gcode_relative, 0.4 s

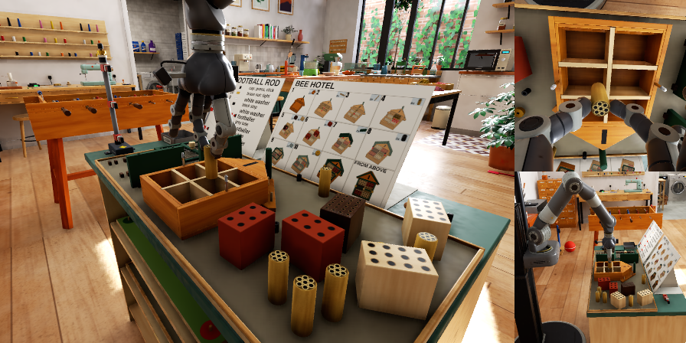R 514 123 156, 1 7 -100, 11 99 8, 22, tips 0 -23 176, 30 110 168, 0 22 178, -30 111 168. Camera 186 -328 309, 67 65 -36, 69 -72 0

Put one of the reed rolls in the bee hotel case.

G91 G1 X0.1 Y0.1 Z-8.7 A0.0 B0.0 C0.0 S6.5
